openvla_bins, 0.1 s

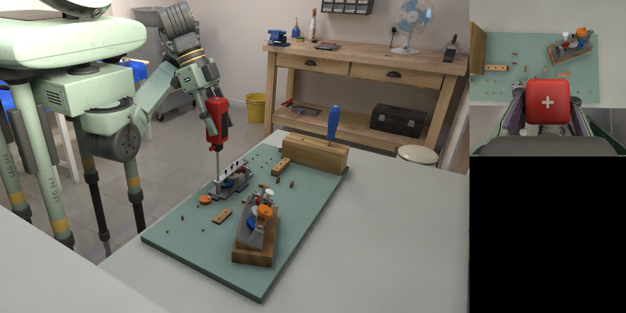R -40 -77 798, 36 91 23, -52 40 -76, 41. Base. Camera 1384, 1 -88 -47

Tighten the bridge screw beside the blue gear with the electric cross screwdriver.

128 128 128 128 128 128 61 128 128 128
